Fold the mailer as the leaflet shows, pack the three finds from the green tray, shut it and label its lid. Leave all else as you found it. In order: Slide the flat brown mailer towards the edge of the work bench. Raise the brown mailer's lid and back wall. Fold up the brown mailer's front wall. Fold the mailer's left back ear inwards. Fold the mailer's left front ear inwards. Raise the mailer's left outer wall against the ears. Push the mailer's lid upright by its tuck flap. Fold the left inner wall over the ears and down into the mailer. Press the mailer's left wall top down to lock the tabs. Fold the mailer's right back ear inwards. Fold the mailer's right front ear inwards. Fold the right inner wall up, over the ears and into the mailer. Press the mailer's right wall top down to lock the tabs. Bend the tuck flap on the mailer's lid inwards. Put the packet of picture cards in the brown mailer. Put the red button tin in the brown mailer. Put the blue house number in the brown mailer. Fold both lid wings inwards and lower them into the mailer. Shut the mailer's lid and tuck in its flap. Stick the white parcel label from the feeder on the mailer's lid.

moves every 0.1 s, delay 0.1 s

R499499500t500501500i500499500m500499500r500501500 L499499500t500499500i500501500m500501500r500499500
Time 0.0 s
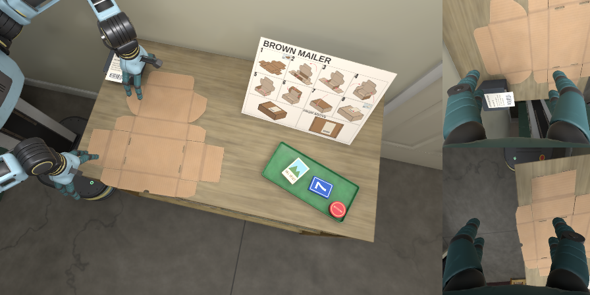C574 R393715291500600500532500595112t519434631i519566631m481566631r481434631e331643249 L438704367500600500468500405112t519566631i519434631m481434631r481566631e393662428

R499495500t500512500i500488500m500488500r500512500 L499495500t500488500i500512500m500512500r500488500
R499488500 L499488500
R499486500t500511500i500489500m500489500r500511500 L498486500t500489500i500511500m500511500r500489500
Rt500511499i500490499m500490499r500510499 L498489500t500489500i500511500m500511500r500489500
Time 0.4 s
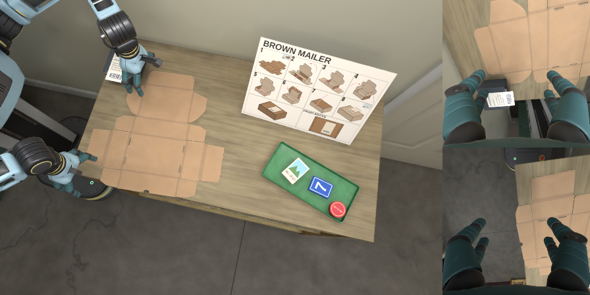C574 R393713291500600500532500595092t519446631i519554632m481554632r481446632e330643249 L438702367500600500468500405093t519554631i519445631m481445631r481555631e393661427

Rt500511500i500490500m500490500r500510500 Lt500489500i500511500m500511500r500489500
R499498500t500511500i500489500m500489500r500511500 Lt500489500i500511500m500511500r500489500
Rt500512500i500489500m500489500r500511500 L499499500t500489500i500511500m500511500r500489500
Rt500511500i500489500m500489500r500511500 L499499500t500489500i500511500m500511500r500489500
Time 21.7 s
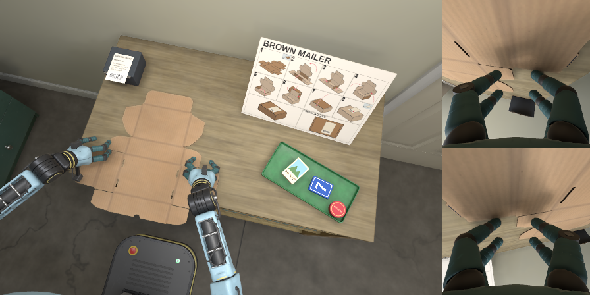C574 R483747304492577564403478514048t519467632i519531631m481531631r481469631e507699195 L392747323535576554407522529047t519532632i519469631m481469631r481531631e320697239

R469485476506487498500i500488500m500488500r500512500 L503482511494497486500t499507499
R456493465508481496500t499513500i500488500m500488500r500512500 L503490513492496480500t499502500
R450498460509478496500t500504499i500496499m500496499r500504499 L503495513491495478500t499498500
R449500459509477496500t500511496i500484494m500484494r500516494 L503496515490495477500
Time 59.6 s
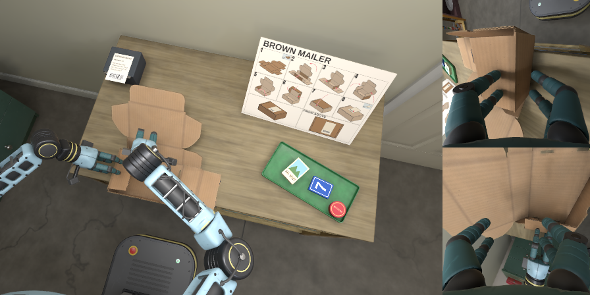C574 R442708313474588541475535409081t519451631i519549631m481548631r481451631e503678235 L409737301554583489418555517047t519531631i519468631m481470631r481531631e325691253

R512483570506500500500
R511486568505501500500 Lm500502500
R511491560504501499500 Li500507499
R510497551
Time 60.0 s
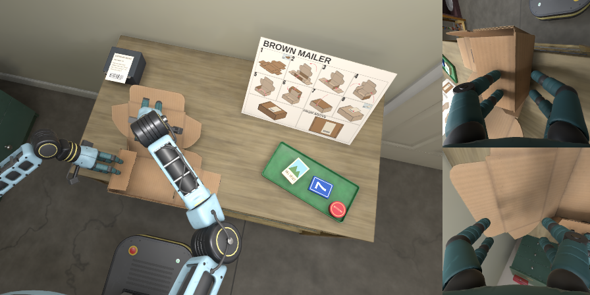C574 R446703333474585545475539411081t519451631i519549631m481548631r481451631e496673243 L409737302554583489418555517047t519531631i519468631m481470631r481531631e325691253

R508505542
R506512532 Lm500501501
R504519520
R502523510
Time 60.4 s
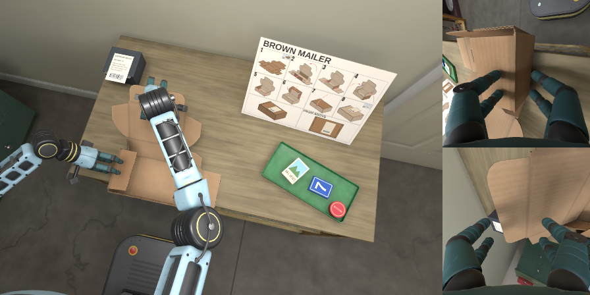C574 R449703349474585547475541412081t519451631i519549631m481548631r481451631e486666250 L409737302554583489418555517047t519531631i519468631m481470631r481531631e325691253

R501526503
R501525499
R500518494 Lm500501500
R499506489499500500500
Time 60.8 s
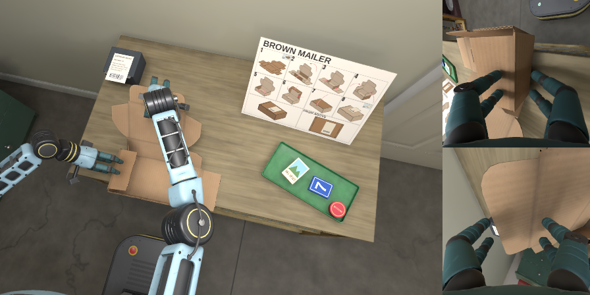C574 R449712351475585547475541412081t519451631i519549631m481548631r481451631e482667251 L409737302554583489418555517045t519531631i519470631m481469631r481531631e324691253

R497491480497500501500
R495479472494500501500
R494473465494500502500 Li500504500
R494471461494500501500t500501500
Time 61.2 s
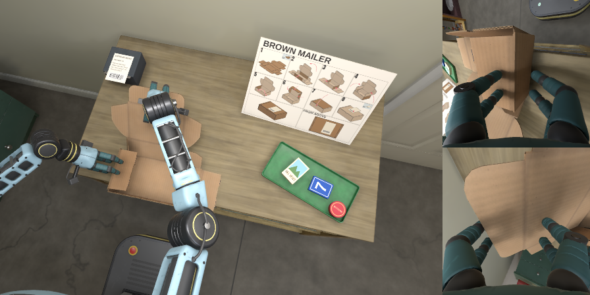C574 R448709346474586544475538411082t519450631i519549631m481548631r481451631e488669248 L409737302554583489418555517045t519531631i519470631m481469631r481531631e324691253

R493473458
R492476456r500501500
R492479455t500502500 Li500503500
R491482454 Lm500500499
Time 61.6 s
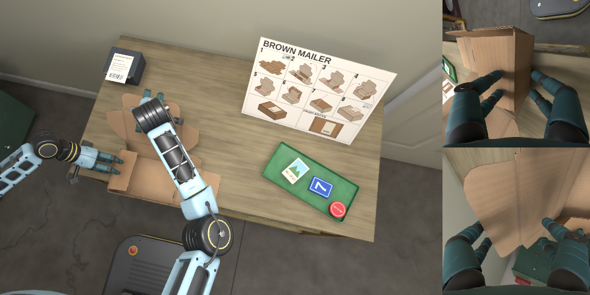C574 R446701335474587542474535410082t519450631i519549631m481548631r481450631e494671245 L409737301554583489418555517045t519531631i519470631m481469631r481531631e324691253

R491485453t500503501r500502500
R491487452r500501500
R491490452499499501500
R491492451 Li500502500
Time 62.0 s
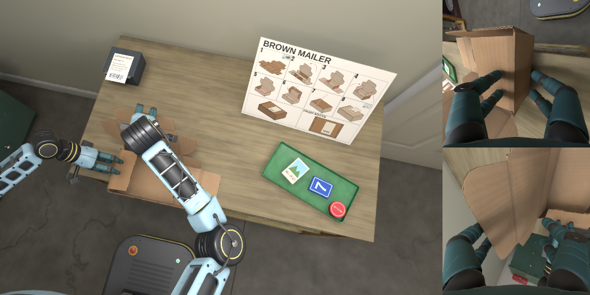C574 R443696320474587542474535410080t519452631i519549631m481548631r481452631e501674240 L409737301554583489418555517045t519531631i519470631m481469631r481531631e325691253

R490495451 Lm500499501
R491497455
R494498468t500499500
hold
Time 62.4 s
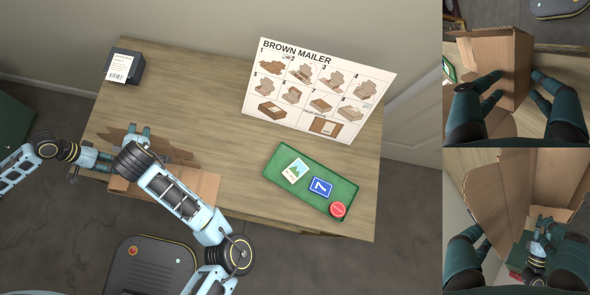C574 R440694304473587541475535410080t519453632i519549631m481548631r481452631e506677234 L409737301554584489418555517045t519531631i519470631m481468631r481531631e325691253

hold
Li500501500
Rt500500499
Li500501499
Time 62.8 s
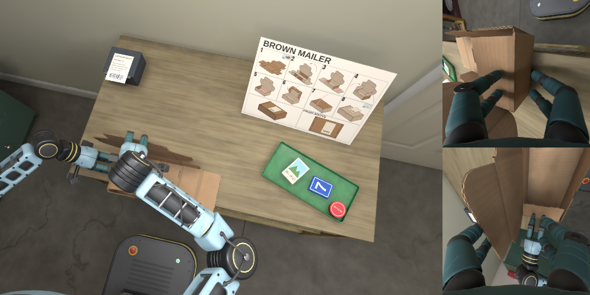C574 R439694301473587541475534410081t519451632i519549631m481548631r481452631e507677233 L409737302554584489418555517046t519531631i519470631m481468631r481531631e325691253

hold
hold
R500499498 Li500501500
R500499497
Lm500501499
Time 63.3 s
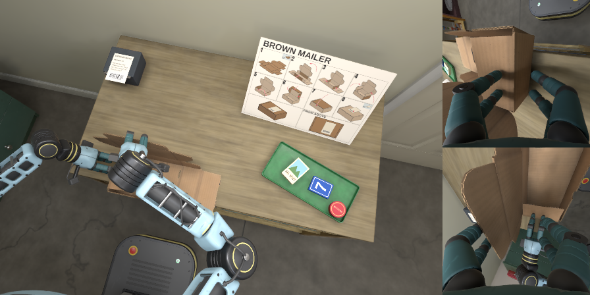C574 R439694301473587540475534409081t519451631i519549631m481548631r481452631e507677233 L409737302554584489418555517045t519531631i519470630m481468631r481531631e325691253

Rt500500501 Li500500501
hold
hold
hold
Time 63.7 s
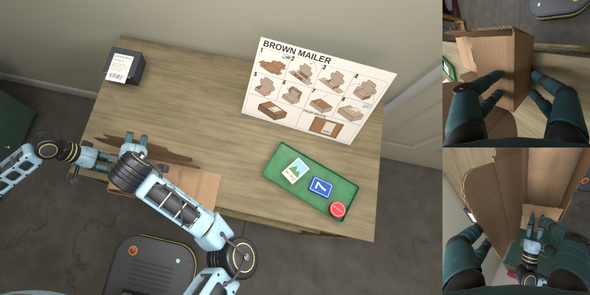C574 R439694301473587540475534409082t519451631i519549631m481548631r481452631e507677233 L408737302554584489418555517046t519531631i519469631m481469631r481531631e325691253

L505501498502501508500m500499501
L511502498504501516500
L515503498505501523500i500499500
L516504498506501525500
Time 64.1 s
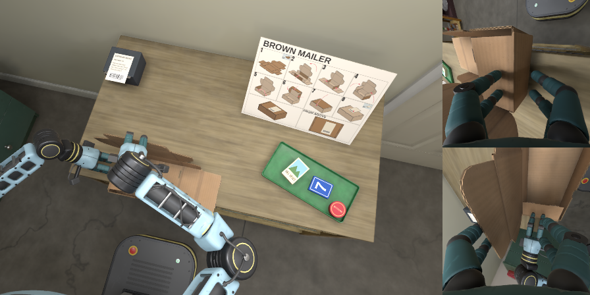C574 R439694301473587540475534409082t519451631i519549631m481548631r481452631e507677233 L410738301546588490414547519046t519531631i519469631m481469631r481531631e329690257

L514506498506501526500i500499500
Rt500501499 L511507498506500527500
L508508498506500527500
L505509498506500526500t500495500r500495500
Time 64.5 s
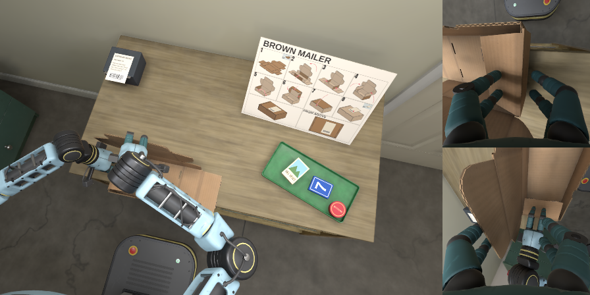C574 R439694301473587540475534409081t519451631i519549631m481548631r481452631e507677233 L414739301524597495405524521046t519531631i519469631m481469631r481531631e336689261

L502512499504500519500
R500499499 L500514499t500495500r500495500
L498516499t500496499i500509499m500510498r500492498
L496517500r500494498
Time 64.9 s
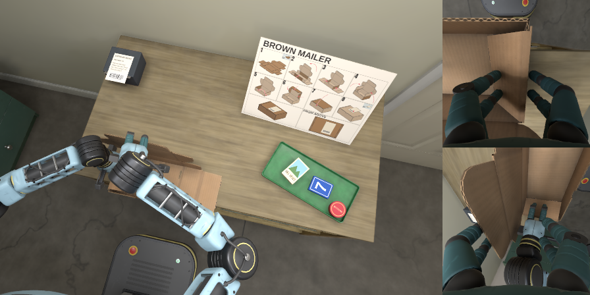C574 R439694301473587540475534409081t519452631i519549631m481548631r481452631e507677233 L415743301502600500402502522042t519527631i519469631m481468631r481527631e346688265

L495514500t500495499i500511498m500512498r500492498
L495510500t500495499i500508499m500508499r500494499
L495507500i500507499m500506499r500495499
L495505500t500496499i500507499m500507499r500494499
